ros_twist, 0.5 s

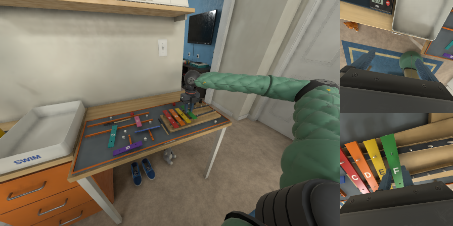R 654 -394 829, 0 0 -100, 0 -100 0, 27. L 590 484 1071, 0 0 -100, 0 -100 0, 110. Base. Head -24 34. Camera 139 -35 1226, 76 -33 -56, -40 -92 0

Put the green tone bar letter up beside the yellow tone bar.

right_twist: {linear: {x: 0.001, y: 0.000, z: -0.022}, angular: {x: 0.00, y: 0.00, z: 0.00}}
right_gripper: {position: 0.000}
left_twist: {linear: {x: 0.001, y: 0.000, z: 0.000}, angular: {x: 0.00, y: 0.00, z: 0.00}}
left_gripper: {position: 0.110}
cmd_vel: {linear: {x: 0.000, y: 0.000}, angular: {z: 0.000}}
head: {pan: 0.00, tilt: 0.00}
